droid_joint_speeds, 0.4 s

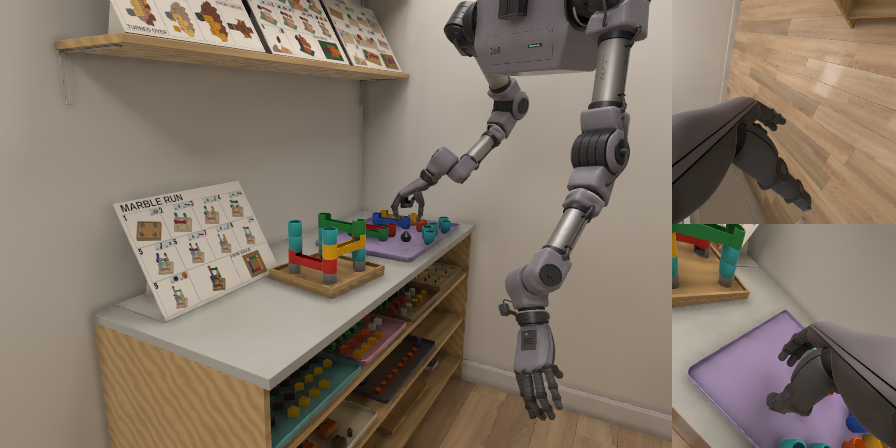R joints -53 4 106 -46 -37 86, 123 -352 861, 1 0 -100, 67 -74 0, 50, tips 15 14 124, 23 79 125, 5 79 125, -11 40 66, -27 38 60. L joints 9 9 38 147 37 -152, 323 352 662, -40 37 -84, -91 -28 31, 96, tips 15 12 123, 26 -105 124, 5 -106 125, -16 -106 122, -40 -102 103. Torso joints 636. Base. Camera 1120 863 1224, -49 -84 -24, -86 51 0

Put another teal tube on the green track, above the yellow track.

[-0.17, -0.02, -0.22, -0.28, -0.16, 0.93, 0.48, 0.000, 0.000, 0.000, 0.000, 0.000, 0.000, 0.000, 0.000, 0.000, 0.000, 0.000, 0.000, 0.000, 0.000, 0.000, 0.00, 0.00, 0.00, 0.00, 0.00, 0.00, 0.00, 0.000, 0.000, 0.000, 0.000, 0.000, 0.000, 0.000, 0.000, 0.000, 0.000, 0.000, 0.000, 0.000, 0.000, 0.000, 0.000, 0.000, 0.000, 0.000]
